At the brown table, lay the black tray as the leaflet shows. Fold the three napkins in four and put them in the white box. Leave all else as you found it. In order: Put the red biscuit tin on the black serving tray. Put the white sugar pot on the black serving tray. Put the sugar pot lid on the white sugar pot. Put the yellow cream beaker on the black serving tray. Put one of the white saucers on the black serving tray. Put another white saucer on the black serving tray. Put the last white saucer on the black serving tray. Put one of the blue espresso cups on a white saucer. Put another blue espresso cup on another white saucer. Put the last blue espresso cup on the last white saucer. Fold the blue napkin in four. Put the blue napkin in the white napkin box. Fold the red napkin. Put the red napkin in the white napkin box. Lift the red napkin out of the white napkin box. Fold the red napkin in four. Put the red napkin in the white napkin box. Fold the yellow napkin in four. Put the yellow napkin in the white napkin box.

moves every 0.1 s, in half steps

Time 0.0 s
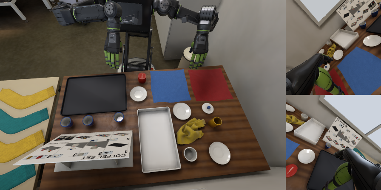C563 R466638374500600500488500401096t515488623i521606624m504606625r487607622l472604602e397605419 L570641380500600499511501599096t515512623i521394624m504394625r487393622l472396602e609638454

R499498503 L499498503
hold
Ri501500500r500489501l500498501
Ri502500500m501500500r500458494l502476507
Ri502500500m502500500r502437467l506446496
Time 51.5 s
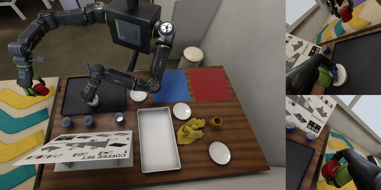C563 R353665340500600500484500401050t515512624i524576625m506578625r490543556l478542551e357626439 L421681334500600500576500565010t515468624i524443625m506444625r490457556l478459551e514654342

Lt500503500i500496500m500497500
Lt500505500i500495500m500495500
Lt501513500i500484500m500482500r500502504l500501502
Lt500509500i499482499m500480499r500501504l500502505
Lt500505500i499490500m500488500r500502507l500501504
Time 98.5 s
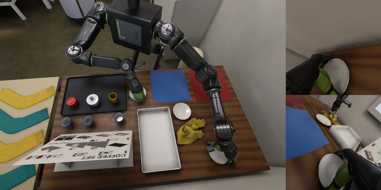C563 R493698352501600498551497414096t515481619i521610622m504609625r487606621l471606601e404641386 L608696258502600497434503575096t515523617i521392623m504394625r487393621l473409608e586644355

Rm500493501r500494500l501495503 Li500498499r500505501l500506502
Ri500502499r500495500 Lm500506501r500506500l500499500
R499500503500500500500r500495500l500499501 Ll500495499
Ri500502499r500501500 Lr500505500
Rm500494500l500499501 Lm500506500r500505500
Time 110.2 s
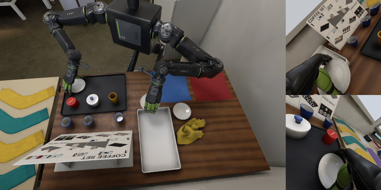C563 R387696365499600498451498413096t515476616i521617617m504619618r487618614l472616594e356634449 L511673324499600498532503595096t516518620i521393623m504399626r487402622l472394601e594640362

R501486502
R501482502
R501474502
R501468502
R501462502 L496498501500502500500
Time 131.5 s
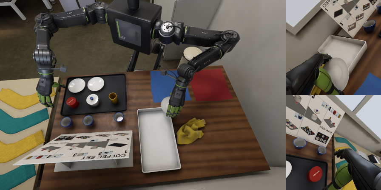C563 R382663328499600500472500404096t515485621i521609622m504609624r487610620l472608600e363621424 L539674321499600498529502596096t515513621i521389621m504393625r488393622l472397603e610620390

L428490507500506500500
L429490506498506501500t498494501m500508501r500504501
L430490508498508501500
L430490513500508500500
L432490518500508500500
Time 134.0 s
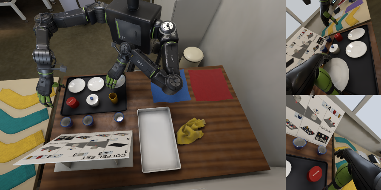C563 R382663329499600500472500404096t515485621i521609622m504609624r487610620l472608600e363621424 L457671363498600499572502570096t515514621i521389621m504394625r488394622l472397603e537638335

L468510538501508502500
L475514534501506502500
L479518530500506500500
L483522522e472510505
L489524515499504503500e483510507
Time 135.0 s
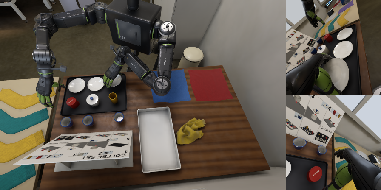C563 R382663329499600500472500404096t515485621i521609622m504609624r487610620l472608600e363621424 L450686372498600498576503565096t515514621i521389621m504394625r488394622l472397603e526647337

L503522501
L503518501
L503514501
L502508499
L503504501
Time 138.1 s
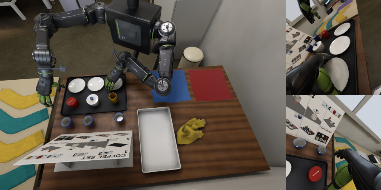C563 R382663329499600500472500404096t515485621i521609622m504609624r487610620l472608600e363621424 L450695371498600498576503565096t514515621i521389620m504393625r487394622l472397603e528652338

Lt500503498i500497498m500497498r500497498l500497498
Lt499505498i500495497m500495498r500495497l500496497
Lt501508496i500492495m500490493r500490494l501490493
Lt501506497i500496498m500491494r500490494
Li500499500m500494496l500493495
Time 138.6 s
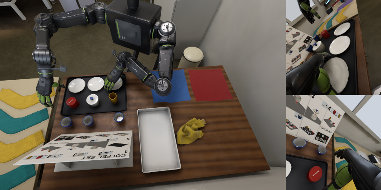C563 R382663329499600500472500404096t515485621i521609622m504609624r487610620l472608600e363621424 L450695371498600498576503565096t515523616i521381616m504383618r487382615l473390598e528652338

Ll499496497
Ll499496497
Ll499496497
hold
hold
L503494501
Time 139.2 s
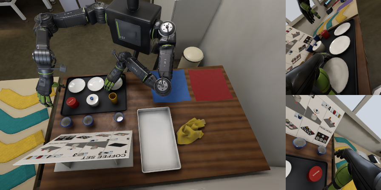C563 R382663329499600500472500404096t515485621i521609622m504609624r487610620l472608600e363621424 L450695371498600498576503565096t515524616i521382617m504381618r487381614l472385594e528652338

L503488501
L503480501
L501474502
L501466502
L503460501
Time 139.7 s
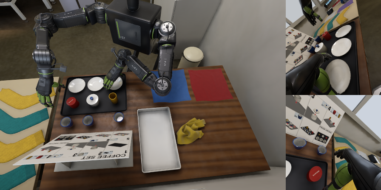C563 R382663329499600500472500404096t515485621i521609622m504609624r487610620l472608600e363621424 L450690372498600498576503565096t515524616i521382617m504381618r487381614l472385594e527650338

L502456499
L502454499
L503452501
L502452499t500500501r501501501l500501500e493464492
L504454494i500501501m500501501e498468494
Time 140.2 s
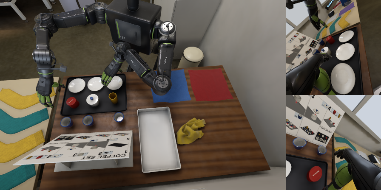C563 R382663329499600500472500404096t515485621i521609622m504609624r487610620l472608600e363621424 L450677371497600498576503565096t515524616i521382617m504381618r487381614l472385595e525642336

L506458487501498497500t500498501i500503502m500503502r500503502l500502502e504474494
L508462477t500497501i500502501m500501500
L512464470502496499500t500492503i500504502m500502501r500505503l500502502
L515468462502496499500t500496502i500504502m500504503
L514472458502496499500i500505503r500505503l500504502
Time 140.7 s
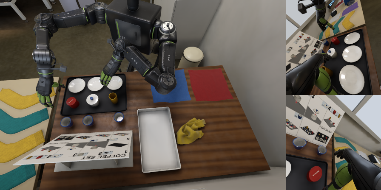C563 R382663329500600500472500404096t515485621i521609622m504609624r487610620l472608600e363621424 L452667364499600500574501567096t515518619i521387620m504385620r488386618l472390598e530636334

L512478461500496500500t500500501m500504503l500502502
L512482470500496500500t500499501i500503502m500504502l500502501
L509488479t500497502r500501501
L506492487t500496501i500502501
Lt500498501i500501500
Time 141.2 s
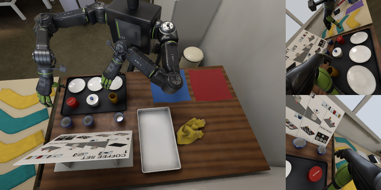C563 R382663329499600500472500404096t515485621i521609622m504609624r487610620l472608600e363621424 L454663357499600500572500569096t515515621i521391623m504390623r488390620l472393600e536634334

hold
L501498502t500501500i500499500
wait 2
L503498501i501501500r500502500
Lt500499501i501502501m501501501r500521501l500508504
Lt500498501i502502501m502502501r500553489l502535507
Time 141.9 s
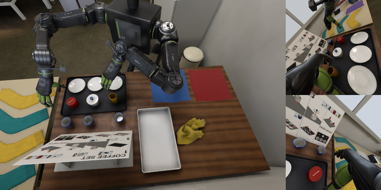C563 R382663329499600500472500404096t515485621i521609622m504609624r487610620l472608600e363621424 L454663356499600500572500569096t515515622i522392623m504391624r488397621l472395601e536634334

Lt500497501i502503501m502503501r502564459l506562487
Li502502501m502502501r503542450l506555462
Lr502515465l503527457
Ll502506476
Lr500501494l501500490
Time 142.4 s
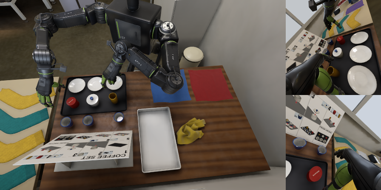C563 R382663329499600500472500404096t515485621i521609622m504609624r487610620l472608600e363621424 L455663356499600500572500569096t515512623i524394624m507393625r490461571l479461564e536634334

Lr500499495
Lr500500498l500500498
Ri501500501r500496501 Lr500499499l500500499
Rt500501501i502499501m501499500r500475501l501487506
Rt500504502i502497502m502498501r501440482l504456505
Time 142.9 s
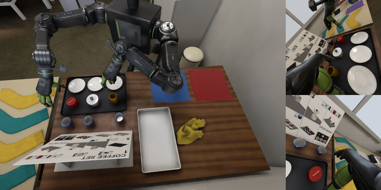C563 R382663329499600500472500404096t515484621i522609623m504609624r487601621l472604602e363621424 L455663356499600500572500569096t515512623i524394624m507393625r490460567l479461560e536634334

Rm502497501r502439456l507436481
Rt500502501i501498501m501498501r503462451l505450456
Rl504478460
Rr501499490l500498478
Rr500500498
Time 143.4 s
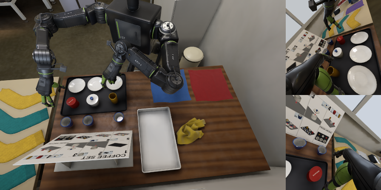C563 R382663329499600500472500404096t515487623i524606624m506606625r490539570l479538563e363621424 L455663356499600500572500569096t515512623i524394624m507393625r490460567l479461560e536634334

Rr500500498l500501497
Rr500501496
hold
R502498499r500500498 L502498499
R503498497 L504498494500498500500
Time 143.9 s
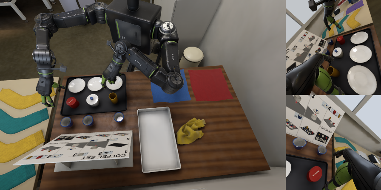C563 R382663328499600500472500404096t515488623i524606624m506606625r490540566l478539560e363621424 L454663356499600500572500569096t515512623i524394624m507393625r490460567l479461560e536634334

R505498491t500501500i500499500m500499500 L505498485500496500500m500501500
R509500484 L508500476500496500500
R509502475t500502501i500499501m500498501 L510500466500494500500t500499501i500501501m500502501
R511502468 L512502454500492500500
R513502463500500500500t500503501i500497501m500497500 L513502445500490500500t500497501i500503501m500502500
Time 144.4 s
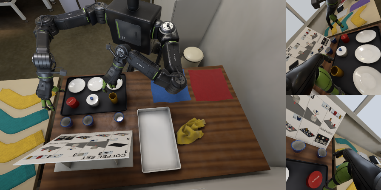C563 R384664323500600500472500404096t515489623i524604625m506605626r490540566l478539560e366621418 L456664348500600500569500573096t515512623i524396625m507395626r490460567l479461560e541634334

R515502456 L516502438500488500500t500498501
R515504451t500503501i500501500m500501500l500500499 L517500433500488500500t500496502m500499500
R515504451t500509502i500499500m500499500r500500499 L518500431500488500500t500498501i500500499m500502500e527494504
R514504454t500501500i500501499m500499500r500501500 L516502431498488501500t500497501i500498500m500501500
R515504456t500503501i500499500m500496500r500500499 L516502431498488501500t500493502i499500500m500504500r500500498l500500499
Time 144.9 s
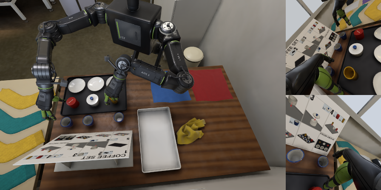C563 R387666309500600501472500404089t515497625i523600626m506602625r490540566l478539559e374622406 L460664329500600501560500580094t515508624i524400626m507397625r490460567l479461560e549634335

R512508459t500498499r500500501 L517502433500488500500t500499500i500499499m499500500r500500499
R509514464t500503500i500498500r500500499 L516502436500488500500t500496501i500501500m500503500r500500499
R508518471t500499499m500498500r500500501 L513506441498490501500t500502499m500503500r500500501
R507522480t500503501i500498500m500497500r500500499 L511512451498492501500t500499500i500501500m500502500
R503522486t500498500m500499500r500500501 L509516462498492501500t500494501i500504501m500503500r500500498l501499498
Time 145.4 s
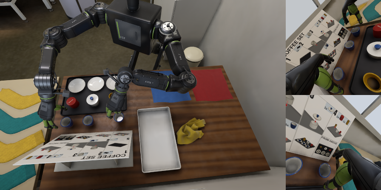C563 R390671300500600501472500404087t515497625i523598626m506598625r490540566l478539559e382624398 L464667312500600501552499586089t515504625i524400626m506401625r490460566l478461559e552635336

R502524493 L508520471498494501500t500501500i500501500m500501500r499500500l501500500
R501522497t500498499 L505524479500496500500t500495501i500503501m500504500r500500499l500500499
R501518497 L502526488t500502499i500499500m500501500r500500501l500500501
R502512499 L500524496t500494501i500503501m500504500r500500499l500500499
R501508502 L501520497t500488501i500506501m500507500r500500497l501500498
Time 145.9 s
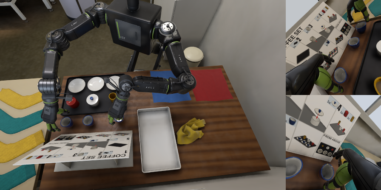C563 R390677298499600500472500404088t515495624i523598626m506598626r490540566l478539559e384627397 L465674306500600501549499587082t515500626i523402626m506404625r490460565l479461558e553639337

R501504502 L500514500t500504499i500500499m500498500r500500501l500500501
L501508502m500495500
L501504502r500500502
hold
Li500499500
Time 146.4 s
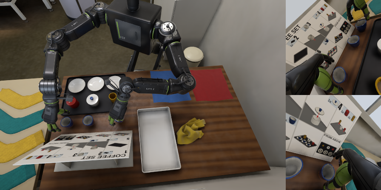C563 R390678298499600500472500404088t515495624i523598626m506598626r490540566l478539559e384628397 L466676306500600501549500587087t515504625i524402626m506402625r490460566l478461559e553640337

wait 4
R497498503 L499496503
hold
L499498503
hold
hold
R501500504 L501500502e497496499
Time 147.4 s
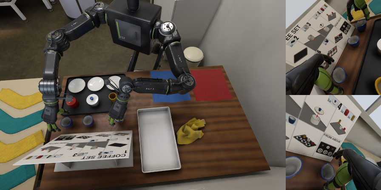C563 R390678298499600500472500404088t515495624i523598626m506598626r490540566l478539559e384628397 L465676306500600501549500587087t515504625i524402626m506402625r490460566l478461559e553640337

R501502504t500501500i500501500 L501504502e502494499
R499506503t500506501i500499500m500498500r500500499 L501508502t500495501i500502501m500503500r500500499e500500500
R501512502t500502500i500498500 L499514503t500498500i500503500m500502500r500500501
R501518504t500505501m500498500 L499520503t500496500i500502500m500502500r500500499
R501518504t500499500i500498500 L501524502t500500499i500501499m500502500r500500501
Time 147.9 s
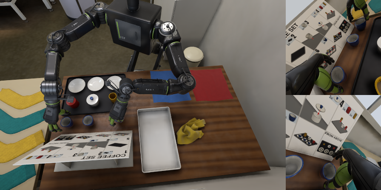C563 R390681298500600500472500404082t515499625i523596626m506596626r490540566l478539559e383629397 L465680306500600501549500587082t515501625i523404626m506404625r490460566l478461559e553641337

R499520503t500504500m500498500 L501524502t500499500m500503500r500499500
R501522502t500500499 L501522502t500493501i500503501m500506500r500499498l501500498
R501522504t500503500i500499500m500498500 L501520502t500498500i500501500m500501500r500500499l501500500
R500518504t500499500 L499516503t500494500i500504500m500502500r500500499l500500499
R499516503 L499512503t500502500i500499500m500499500r500500501l500500501
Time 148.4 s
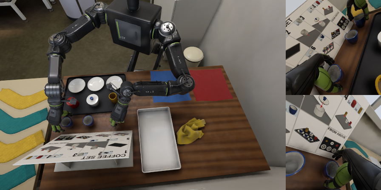C563 R390687298499600500472500404077t515502625i523594626m506594626r490540566l478539559e384632397 L465686306500600501549500587073t515496625i523407626m506408625r490460565l479461559e554644338

R499514503i500502500 L501506502t500504499i500499500m500499500r500500501
R501510502t500504500i500499500m500498500 Li500499500m500498500
R501504502t500500499m500499500 L501498502
Rt500505500m500497500
Rt500497500m500501500
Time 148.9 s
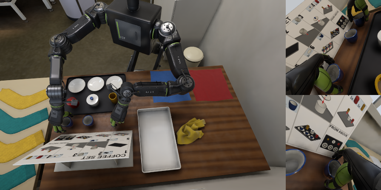C563 R390690298499600500472500404074t515504624i523593626m506592626r490540566l478539559e384634397 L465688306500600501549500587078t515500624i523406626m506407625r490460566l479461559e554644338

hold
Rt500497500
Rt500504500i501497500m500495500 Lt500494500i500503500m500505500
Rt500504500m500495500
Rt500504500i500497500m500495500 Lt500494500i500503500m500505500
Rt500504500i500497500m501495500 Lt500494500i500503500m500505500
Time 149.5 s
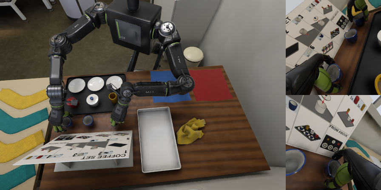C563 R390690298499600500472500404069t515505625i524590626m506588626r490540566l478539559e384634397 L465688306500600501549500587068t515494624i523410626m506412625r490460566l479461559e554644338

Ri500497500m501495500 Lt500495500i500503500m500505500
Rt500504500i500497500m500495500 Lt500495500i500503500m500505500
Rt500503500i500496500m500495500 Lt500495500i500503500m500505500
Rt500504500m500495500 Li500503500m500505500
Ri500496500m500495500 Lt500496500i500503500m500505500
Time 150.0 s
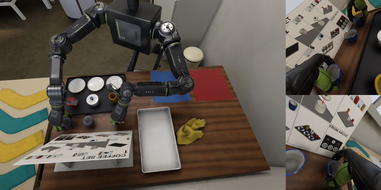C563 R390690298499600500472500404057t515510625i524585626m506580626r490540566l478539559e384633397 L465688306500600501549500587055t515487624i523414626m506420626r490460566l479461559e554644338

Rt500504500i500496500m500494500 Lt500496500i500504500m500505500
Rt500504500i500496500m500494500 Lt500501500m500501500
Rt500499500i500496500m500499500 Li500504499
Ri500495500 Li500504499m500500499
Ri500495500 Li500505500
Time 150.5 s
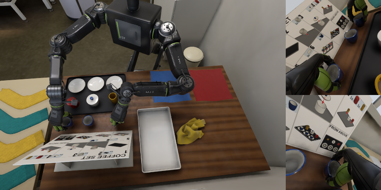C563 R390690298499600500472500404052t515510625i524578626m506577626r490540566l478539559e384633397 L465688306500600501549500587052t515488624i523421625m506421625r490460566l479461559e554644338

Ri500494500 Li500505500
Ri500494500
Ri500494500 Lt500495500i500501500m500501500
Rt500503499i500498499m500498499 Lt500489500i500503500m500504500r500500498l500500498
Rt500511499i499496499m500495499r500500499l501500499 Lt501483498i500506499m500507499r500500497
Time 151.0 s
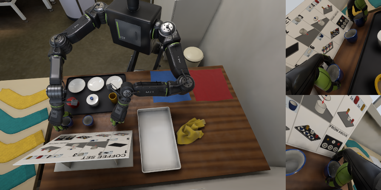C563 R390690298499600500472500404049t515510624i524572626m506576625r490540566l478539559e384633397 L465688306500600501549500587049t515486625i524422625m506421625r490460565l479461558e554644338

Rt501517498i499494498m500493498r500500497l501500497 Lt501484498i499507499r500500497l501500497
Rt501517498i499492498m500492498 Lt501484498i499509499m500509498r500500497
Rt501517498i499490498m500491498r500500497l501500497 Li499510499r500500497l501499498
Rr500500497 Lr500500497l500499498
Rl500500498 Lt501484497r500500497l500500498
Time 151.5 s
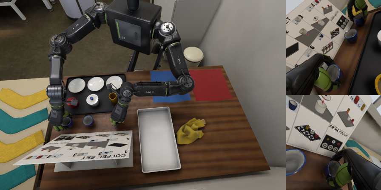C563 R390690298499600500472500404046t515512624i524572625m507575625r490540561l479539555e384634397 L465688306500600501549500587048t515486625i524423625m506422625r490460560l479460554e554644338

Rr500500497l500500498 Ll500500498
Lr500499497l500499498
R500494504t501518498r500501497l500501498 L501494502
R500488504 L501490502
R501480502 L501482502t501483498i499508499r499499499l500499499
R501474502i499492499r499501499l500501499 L499474503
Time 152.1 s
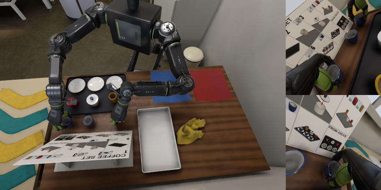C563 R390688298499600500472500404046t515512624i524572625m507575625r490541557l479540552e384633397 L465686306500600500549500587048t515486624i524423625m506422625r490459557l478459552e554644338

R501466504 L499466503
R501460504 L499460503r500499499l500500499
R501454502i499491498m499491498r500502499l500501499 L501454502
R501452504 L501452504
R499450509 L500450504
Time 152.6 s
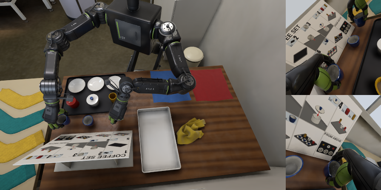C563 R390679298500600500472500404046t515512624i524572626m506575625r490542556l478542551e383627397 L465677306500600500549500587048t515486624i524423625m506422625r490457556l478458551e553639337

R499454513 L500452504
R498460522 L497456510500502500500e491474495
R498468533 L497458519499504498500
R496474545 L495464530500506500500
R495478553 L491470538500506500500
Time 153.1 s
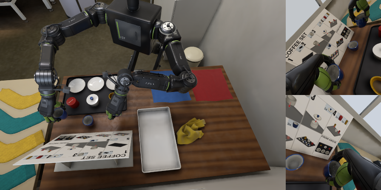C563 R389668305499600500472500404046t515512624i524572625m506575625r490543556l478542551e377623403 L465664309500600500551500586048t515486624i524423625m506422625r490457556l478458551e552634336

R495484562 L490476547500508500500
R493488565 L488480556500510500500
R494492567 L486484562500512500500
R495492569 L486486563500512500500
R497494568 L488490563500510500500
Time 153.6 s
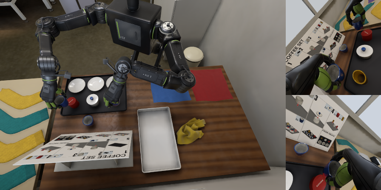C563 R388665323499600499472499404046t515512624i524572625m506575625r490543556l478542551e366621418 L461660324500600500559500581048t515486624i524423625m506422625r490457556l478458551e550632335

R496498566502502499500 L488492563500510500500
R498502565 L486496563500510500500
R499502567502502499500 L487498565500510500500e477492496
R499504567502502499500 L485502566502510499500
R499504567502502499500 L486504563502508499500
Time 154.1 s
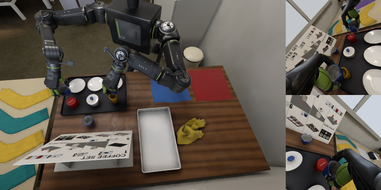C563 R387666341500600500470500405046t515512624i524572625m506575625r490543556l478542551e359622433 L457659342500600500566500575048t515486624i524423625m506422625r490457556l478458551e543631334

R499506567502502499500 L486506563500508500500
R498504565500502500500 L486506563500510500500
R499506563500502500500 L488506563500510500500
R500508556500502500500 L488506563500508500500
R501512547502502499500 L489508558500506500500
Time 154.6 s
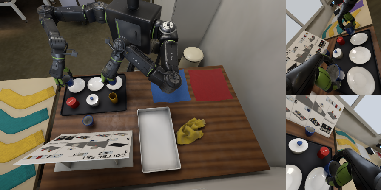C563 R386668358500600499468499405046t515512624i524572625m506575625r490543556l478542551e356623448 L453662359500600500572500569048t515486624i524423625m506422625r490457556l478458551e532632334

R501518536 L490510551502506499500
R501522525 L493514542502506499500
R502526516 L495520532500504500500
R503530507500502500500 L498524522
R503530503 L500526515501502502500
